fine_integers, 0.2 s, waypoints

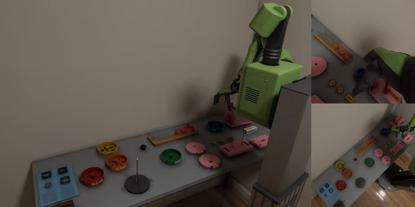R 410 -248 251, 0 0 -100, 100 0 0, 96, tips 15 -12 123, 21 106 124, 4 106 125, -13 107 122. Base. Camera -410 925 904, 71 -56 -43, -61 -79 2
40968,-24830,25098,-22210,-22214,5,9600,1492,-1200,12307,2112,10562,12425,393,10631,12533,-1256,10666,12164,0,0,0

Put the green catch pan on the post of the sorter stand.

40975,-24833,25101,-22210,-22218,5,9600,1492,-1200,12307,2112,10562,12425,393,10631,12533,-1256,10665,12164,2,0,151
